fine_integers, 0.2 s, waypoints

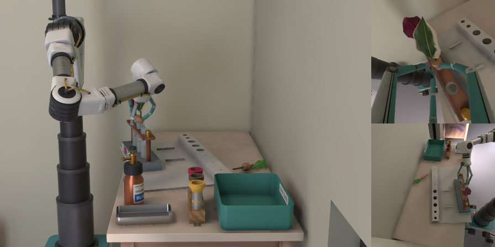R 291 -102 199, -14 64 -76, 63 -53 -56, 47, tips 0 -30 199, 26 15 200, -26 15 200. Base. Camera 442 -2296 705, 2 97 -24, 100 -2 0
29138,-10183,19916,-22690,-8863,-1399,4731,0,-2982,19929,2611,1539,19992,-2616,1477,19951,0,0,0

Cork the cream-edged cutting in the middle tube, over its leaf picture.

29067,-10456,20608,-24086,-10158,-574,4743,0,-2987,19926,2639,1565,19990,-2597,1476,19953,2,4,0
